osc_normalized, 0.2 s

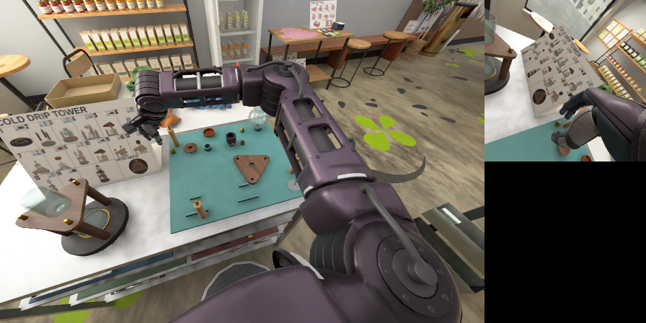R 564 35 1050, 1 1 -100, 88 47 1, 29, tips 13 19 105, 19 61 106, 5 61 105, -9 34 56, -18 33 50. Base. Head -28 52. Camera 119 -36 1396, 55 -29 -78, -46 -89 0

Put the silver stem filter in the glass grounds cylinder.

[0.031, -0.092, -0.011, 0.003, 0.002, -0.014, 0.27, 0.000, 0.000, 0.000, 0.000, 0.000, 0.000, 0.000, 0.000, 0.000, 0.000, 0.000, 0.000, 0.000, 0.000, 0.000, 0.000, 0.000, 0.000, 0.000, 0.000]
